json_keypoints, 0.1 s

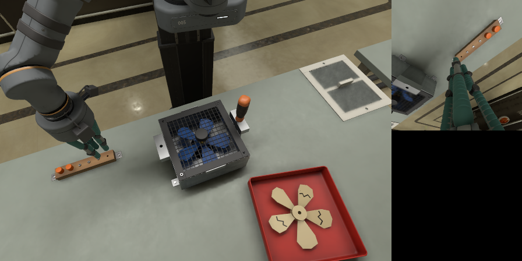R 490 -320 120, 0 1 -100, 20 -98 -1, 20. Base. Camera 807 -63 687, -50 4 -86, 15 99 -4
{"arm": {"points": [489.9, -320.8, 240.2, 485.8, -300.5, 120.3, 493.9, -339.8, 120.1]}, "base": [0.0, 0.0, 0.000]}

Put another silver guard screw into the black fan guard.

{"arm": {"points": [473.5, -354.5, 207.2, 469.7, -335.0, 87.1, 477.8, -374.3, 87.2]}}
